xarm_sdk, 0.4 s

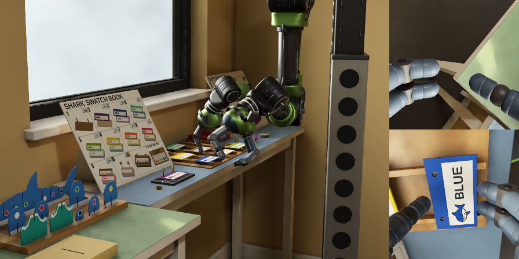R 355 50 811, 0 0 -100, -96 27 0, 47, tips 0 -33 145, 12 32 146, -12 31 147. L 197 641 908, 14 50 -85, 87 35 35, 27, tips 0 23 129, 12 -22 131, -12 -22 131. Base. Camera -15 2164 1270, 19 -97 -18, -98 -20 0
right.set_servo_cartesian([354.7, 50.1, 811.1, -179.9, 0.0, -105.7])
right.set_gripper_position(320)
right.move_thumb(0.0, -33.0, 145.4)
right.move_index(11.5, 31.6, 146.1)
right.move_middle(-11.5, 31.4, 146.8)
left.set_servo_cartesian([197.3, 640.8, 907.9, 158.0, -23.1, 120.6])
left.set_gripper_position(183)
left.move_thumb(0.0, 22.7, 129.5)
left.move_index(11.5, -21.6, 130.7)
left.move_middle(-11.5, -21.6, 130.7)
base.move(0.0, 0.0, 0.0)

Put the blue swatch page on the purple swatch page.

right.set_servo_cartesian([356.8, 57.5, 792.1, -179.9, 0.0, -105.7])
right.move_thumb(0.0, -33.5, 145.7)
right.move_index(11.5, 31.7, 146.1)
right.move_middle(-11.5, 31.2, 146.8)
left.set_servo_cartesian([197.5, 641.1, 907.7, 157.9, -23.0, 120.7])
left.set_gripper_position(189)
left.move_thumb(0.0, 22.8, 129.6)
left.move_index(11.5, -21.7, 130.6)
left.move_middle(-11.5, -21.7, 130.6)
